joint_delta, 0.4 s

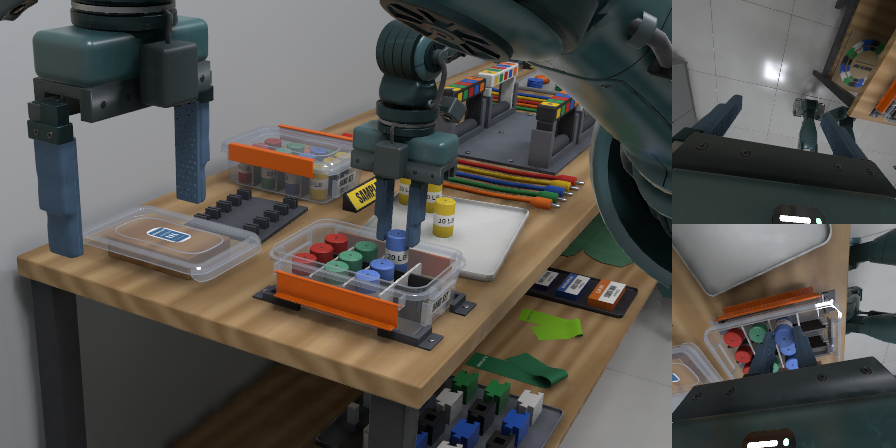R joints 107 26 -114 107 -79 70 -15, 416 -76 830, 0 1 -100, -100 -1 0, 26. L joints -19 119 28 104 118 -89 26, 397 380 1000, 0 0 -100, 0 -100 0, 110. Torso joints 282. Base. Camera 3 802 1213, 46 -81 -36, -86 -50 4

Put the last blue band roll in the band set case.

R475495485497472479509515 B500500500
